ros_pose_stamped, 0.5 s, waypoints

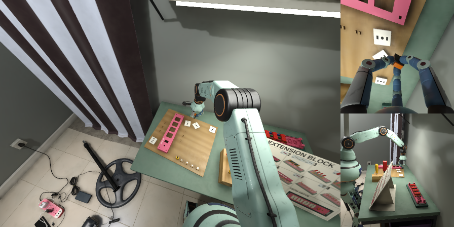R 608 210 80, 1 0 -100, 93 -36 1, 16, tips 0 -17 146, 13 7 146, -14 8 146. Base. Camera 40 232 803, 58 17 -79, 29 -96 0
pose: {position: {x: 0.6082, y: 0.2101, z: 0.0803}, orientation: {x: 0.824, y: 0.566, z: 0.005, w: 0.003}}
gripper: {position: 0.0161}
thumb: {thumb_x: 0.0000, thumb_y: -0.0166, thumb_z: 0.1462}
index: {index_x: 0.0133, index_y: 0.0072, index_z: 0.1465}
middle: {middle_x: -0.0144, middle_y: 0.0078, middle_z: 0.1463}
base: {forward: 0.0000, left: 0.0000, turn_left: 0.000}

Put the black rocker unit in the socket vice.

pose: {position: {x: 0.6082, y: 0.2096, z: 0.0805}, orientation: {x: 0.824, y: 0.566, z: 0.005, w: 0.002}}
gripper: {position: 0.0013}
thumb: {thumb_x: 0.0000, thumb_y: -0.0114, thumb_z: 0.1440}
index: {index_x: 0.0050, index_y: 0.0029, index_z: 0.1428}
middle: {middle_x: -0.0062, middle_y: 0.0036, middle_z: 0.1425}
base: {forward: 0.0010, left: -0.0766, turn_left: -0.001}
